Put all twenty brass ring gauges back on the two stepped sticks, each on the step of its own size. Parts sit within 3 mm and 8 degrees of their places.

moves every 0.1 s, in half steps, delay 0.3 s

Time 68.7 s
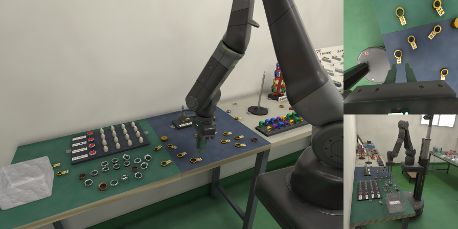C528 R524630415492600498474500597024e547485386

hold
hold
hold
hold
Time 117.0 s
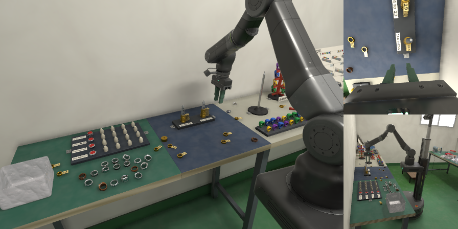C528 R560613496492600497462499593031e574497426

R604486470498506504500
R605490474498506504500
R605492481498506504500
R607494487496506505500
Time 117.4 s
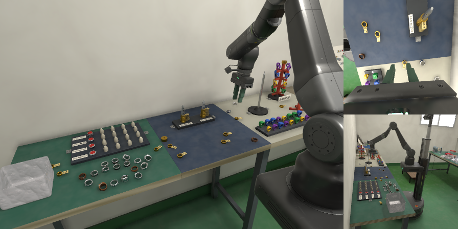C528 R582609488488599497466499594031e587489421

R606496497496508505500
R606500507497508507500
R604502519497508507500
R601504531497510507500
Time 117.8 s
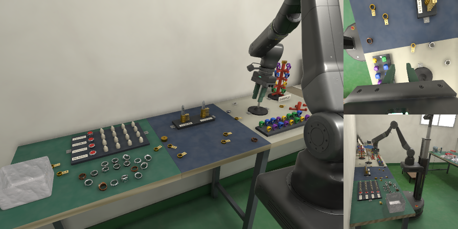C528 R605608484484599496470499595031e599487419

R593508544497510507500
R587510556499510508500
R579512566500510507500
R571516575500510507500
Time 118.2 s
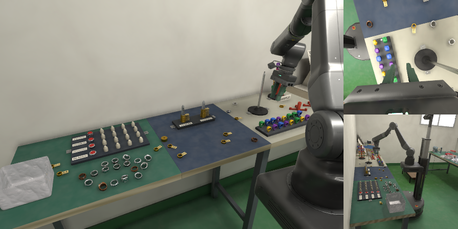C528 R625608487479598495476500597031e612492424

R558522581499508508500
R552526586499508508500
R544534589500510507500
R537540586502510506500
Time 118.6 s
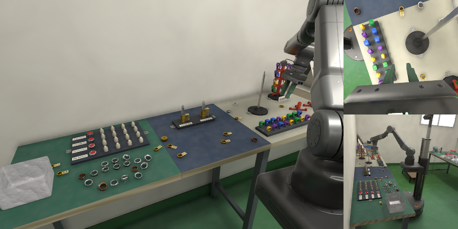C528 R645611502472596496484500599031e624506435

R526550567501506504500
R517554544
R511552522501502502500
R505544507
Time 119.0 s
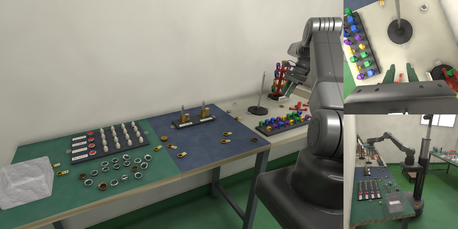C528 R656619521466594496490500600031e633530447

R502530499
R499514498
R498504497
hold
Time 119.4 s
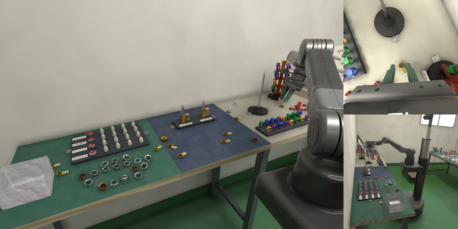C528 R659630528464593497492500600031e636546452

R499498498
hold
R500500497
R500510497502502499500
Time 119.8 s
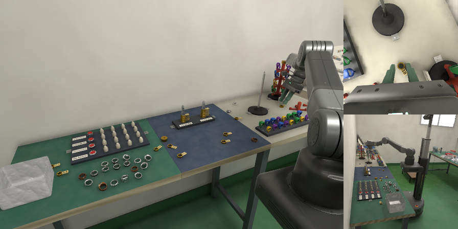C528 R659632528464593497492500600031e636547453

R500522497
R499524496500502500500
R500520497
R499512498
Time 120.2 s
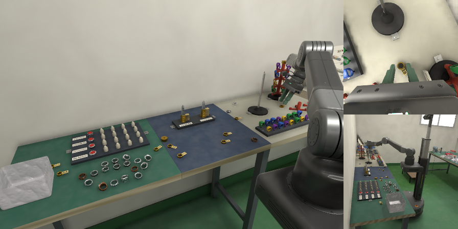C528 R659634528464593498492500600031e636547453

R498506497
R498502497
hold
R499498498500500500469
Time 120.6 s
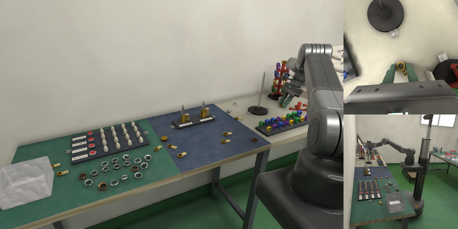C528 R659638527464593498493500600031e636550453

hold
hold
hold
hold
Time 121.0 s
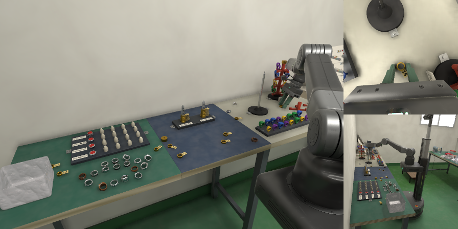C528 R659639527464593498493500600031e636550453

hold
hold
hold
hold
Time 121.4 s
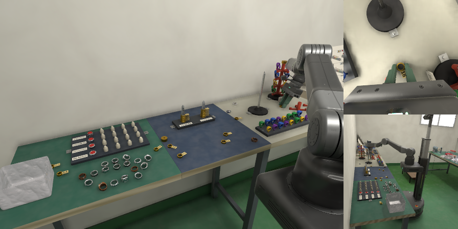C528 R659639527464593498493500600022e636550453

hold
R498496497
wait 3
R495482496
R493464493
R490452480
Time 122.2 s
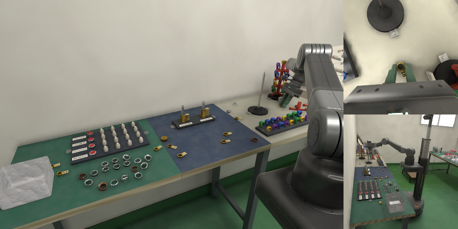C528 R659639527464593498493500600022e636550453

R486450461
R482450434
R479454412
R472458399500502500500
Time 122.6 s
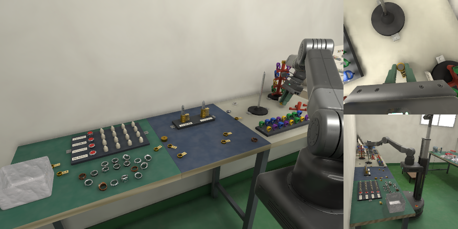C528 R658633526464593498493500600022e635543452

R463462401500504500500
R450464406
R435466416497502500500
R419466432497504500500
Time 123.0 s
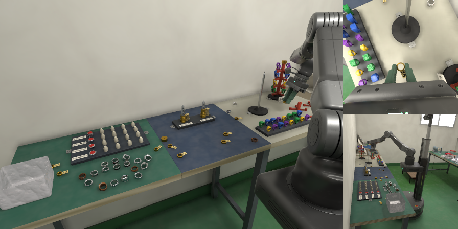C528 R653624509464593499494499600022e633519442

R408468450500504500500
R399472469500504500500
R393476485500504500500
R391478502
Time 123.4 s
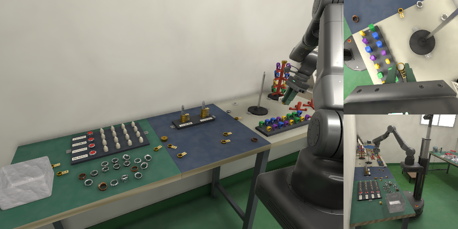C528 R640616492465594499497500600022e625501430

R392478514498504501500
R392480521
R393482525501502502500
R395484529501502502500
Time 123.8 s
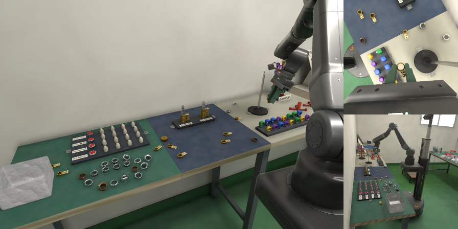C528 R618611488465594500500499600022e612493425

R396484530501504502500
R395486531
R395484531
R394486527500502500500
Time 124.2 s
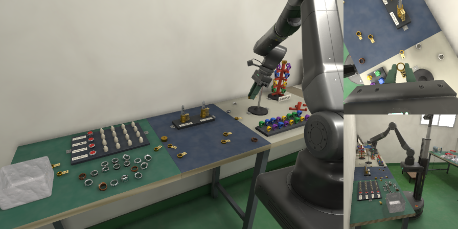C528 R595608494465594501502500600022e600492425

R396486523
R408488512
R427490501501502502500
R449492495
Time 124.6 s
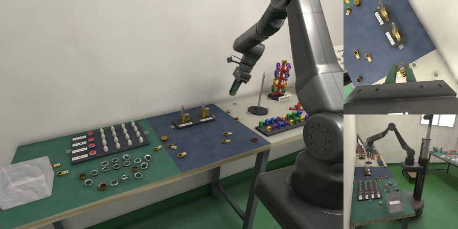C528 R572605502465594501504500600022e589494426

R471492494
R487496495
hold
hold
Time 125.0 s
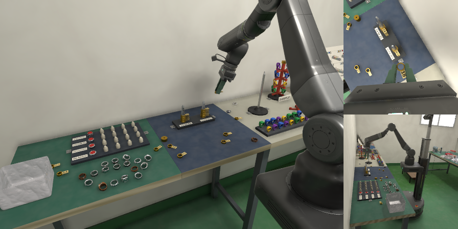C528 R555603503464593502505500600022e581494425

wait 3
R503500500
hold
hold
R500498497
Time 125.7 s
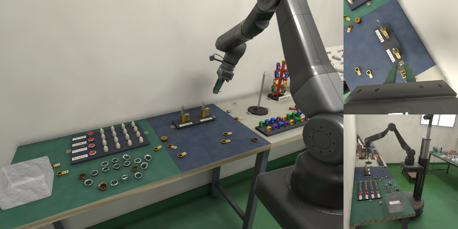C528 R553603503464593502505500600022e580494425

hold
B500501500
B499508500
B498521500
B497536500
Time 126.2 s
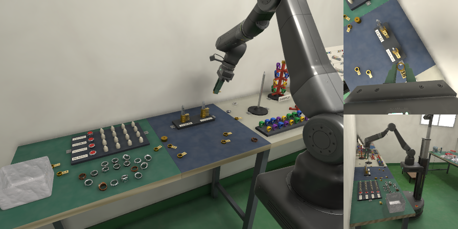C528 R554603503464593502505500600022e580494425

B496548500
B494556499
B494559499
B494557499
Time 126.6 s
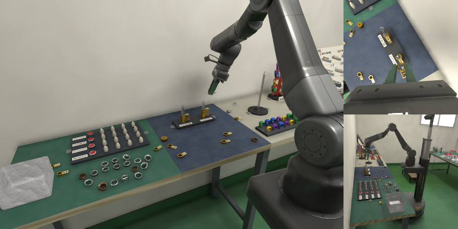C528 R544603499464593502505500600022e573494422

B495551500
B496542500
B498529500
B499514500
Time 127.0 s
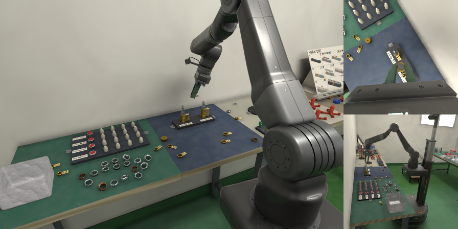C528 R521603490464593502505500600022e550494413

hold
hold
hold
hold
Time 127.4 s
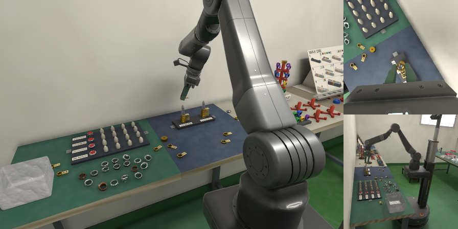C528 R510603486465593502505500600022e537494409

hold
hold
hold
R499510498
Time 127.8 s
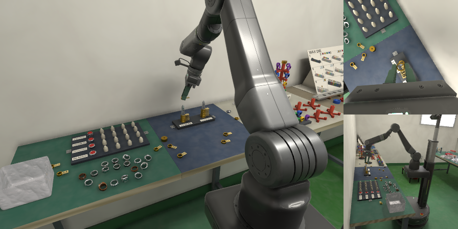C528 R511603487464593502505500600022e538494409

R499522498
R499524498
R500516500
R500508500
R500504497
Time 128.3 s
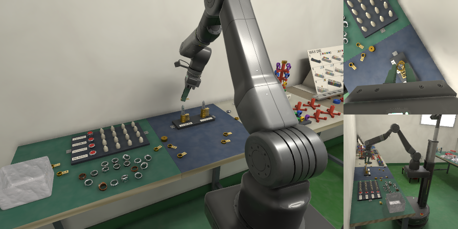C528 R511605486464593502505500600022e537495410

R500502497
hold
hold
hold
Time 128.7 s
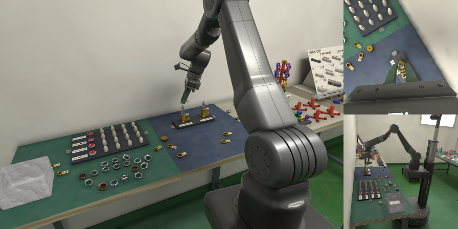C528 R511608487464593502505500600022e537497411

R500512497
R501530494500498500500
R499548496
R502556499
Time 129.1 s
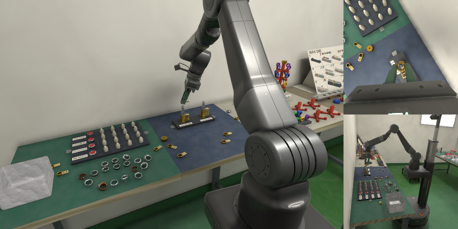C528 R511608487464593502505500600022e537497411

R502552499
R502540499
R500524497
R500512497
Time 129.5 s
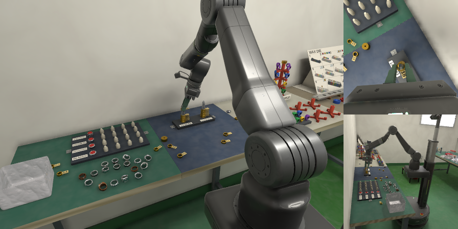C528 R511618486464593501504500600022e536501415

R500506497
R500504497499500498512
hold
R500500497500500500500
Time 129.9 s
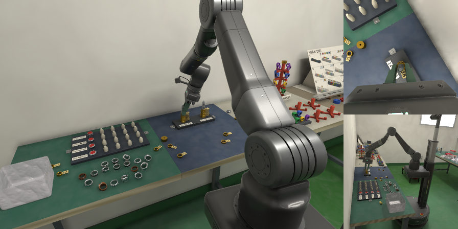C528 R511624487464593502504499600022e535504418

hold
hold
hold
hold
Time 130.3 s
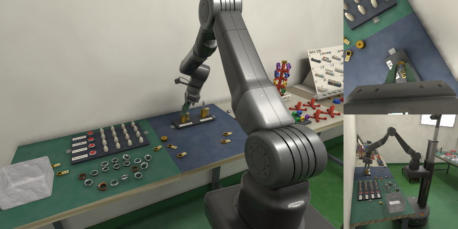C528 R511625487465593502504500600022e535505418

hold
R500498497
hold
hold
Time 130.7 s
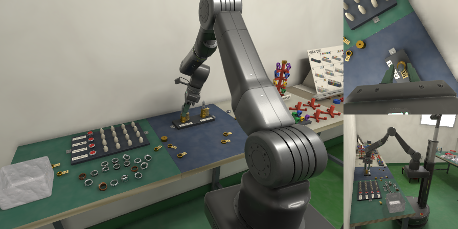C528 R511625486464593502504500600034e535505418

hold
hold
hold
R506480498
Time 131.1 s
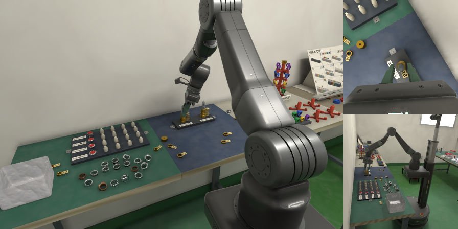C528 R511625486464593502504500600034e535505418

R515464497
R527458493499498498500
R538462488499494496490
R548476481500486490500
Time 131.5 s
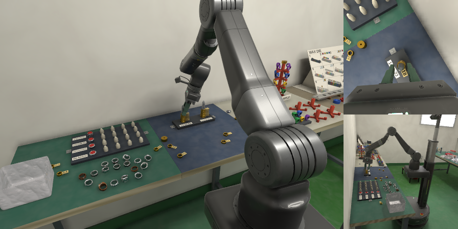C528 R512622486464593502504500600034e535504417

R556490472502478486500
R568504464502474482500
R578510458502472479500
R586516455503472480500
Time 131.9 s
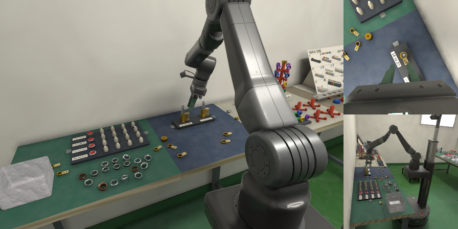C528 R520616483469595499497500600031e539499414

R592520454503474483500
R597526450502480486500
R597530450503484488500
R593536451503488490500
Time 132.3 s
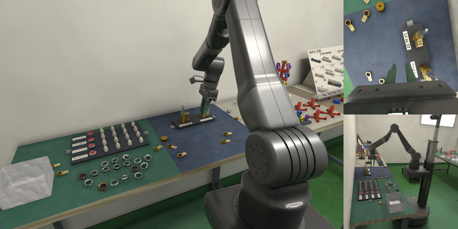C528 R537619474483598496476500597024e543495411

R583540455503492493500
R563538465
R540534476
R520524486
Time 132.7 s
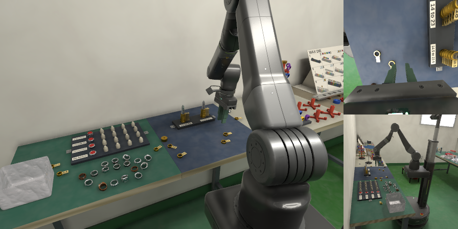C528 R558626464491600497466500594024e550494410

R507514493
R500506497500498500500
hold
hold
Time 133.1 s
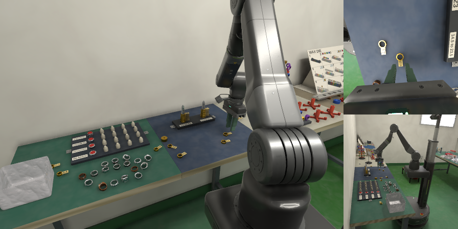C528 R565633459492600497465500594024e555496413

hold
R499510498
R502522499
R502524499
R500518497
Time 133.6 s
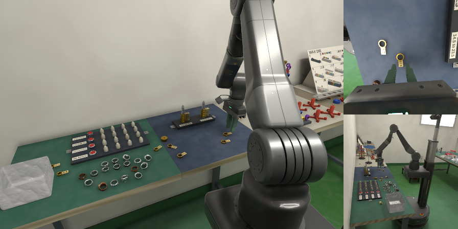C528 R565633459492600497464500593024e555497414

R499512498
R499506498
R499502498502500499500
hold
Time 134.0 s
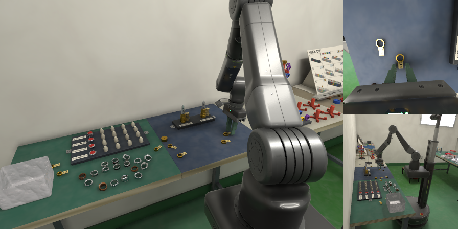C528 R566638460492600497464500593024e555500417

hold
R499498498500500500476
hold
hold
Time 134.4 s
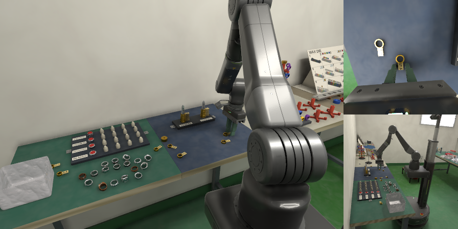C528 R565639460492600497464500593024e555500417

R502498499
hold
hold
hold
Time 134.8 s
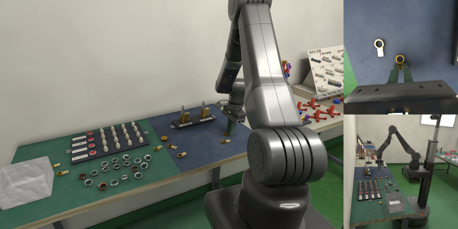C528 R565639460492600497464500593013e555500417

R499482498
R497460500
R493436510
R485422523
R474418543
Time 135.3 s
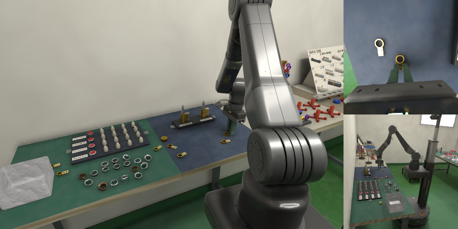C528 R566638460492600497464500593013e555499416

R466422559
R459434574500498500500
R454448580
R450460585500498500500
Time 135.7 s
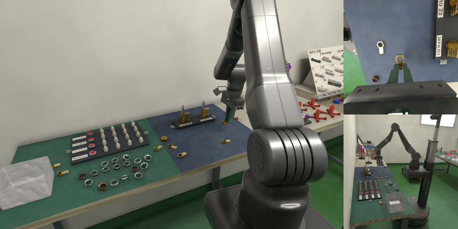C528 R563625463492600497464500593013e554493409

R451466587
R454478580
R460488568
R472496550501498502500
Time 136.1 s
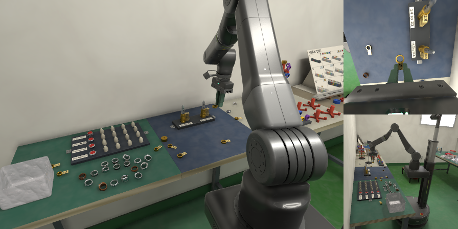C528 R554612480492600497463500593013e549495412

R483500532
R490502514
R496504505
R498502501
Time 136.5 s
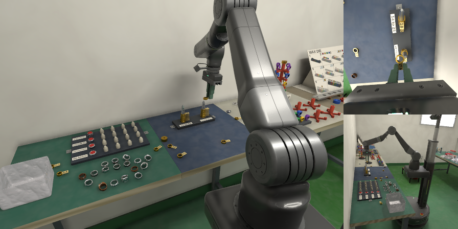C528 R545608498492600497462500593013e545503419

R500500500
hold
hold
R502518499
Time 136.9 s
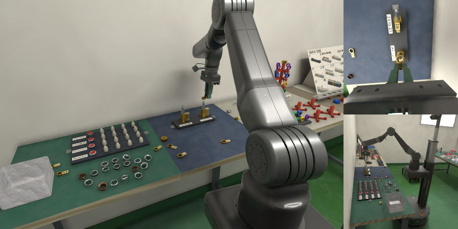C528 R544609500492600497462500592013e544505421

R502538499
R502554499
R500556500
R500544497
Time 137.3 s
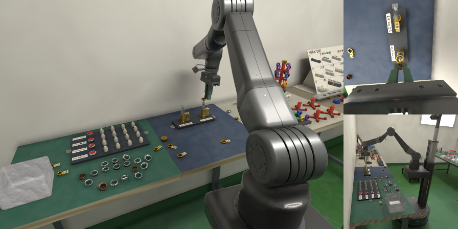C528 R544612500492600497462500592013e544506421

R500526497
R500510497
R499504498500502500511
R499502498
